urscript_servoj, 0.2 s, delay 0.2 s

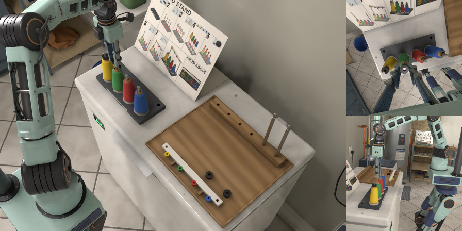R joints -57 37 -34 85 21 65 25, 485 306 198, 0 -1 -100, -9 -100 1, 27. Torso joints 399. Base. Camera -35 -552 1209, 40 42 -82, 72 -70 -1
servoj([-0.9875, 0.6376, -0.5861, 1.4804, 0.3633, 1.1369, 0.4280])
rq_move(206)
set_torso([0.399])
set_base([0.000, 0.000, 0.0000])

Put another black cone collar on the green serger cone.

servoj([-0.9857, 0.6445, -0.5834, 1.4781, 0.3651, 1.1327, 0.4282])
rq_move(223)
set_base([0.000, 0.000, -0.0001])
